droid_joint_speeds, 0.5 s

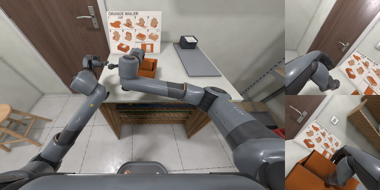R joints 64 26 -64 100 -3 -95 86, 645 34 911, 56 -9 -82, 80 -18 57, 41, tips 16 18 123, 26 75 125, 6 76 124, -15 78 120. L joints 10 32 -19 128 -18 -65 125, 612 219 939, 84 -45 -30, -48 -87 -6, 43, tips 17 -17 124, 26 -77 124, 6 -77 124, -15 -77 121. Torso joints 475. Base. Head 0 50. Camera 127 0 1225, 64 0 -77, 0 -100 0

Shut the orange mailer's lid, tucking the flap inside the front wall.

[0.00, -0.07, 0.20, 0.03, 0.32, -0.14, -0.15, 0.54, -0.002, -0.014, 0.001, 0.000, 0.009, 0.001, 0.000, 0.006, 0.001, 0.000, 0.004, 0.000, 0.00, 0.00, 0.00, 0.00, 0.00, 0.00, 0.00, 0.55, 0.000, 0.000, 0.000, 0.000, 0.000, 0.000, 0.000, 0.000, 0.000, 0.000, 0.000, 0.000, 0.000, 0.000, 0.000, 0.000, 0.00, 0.00]
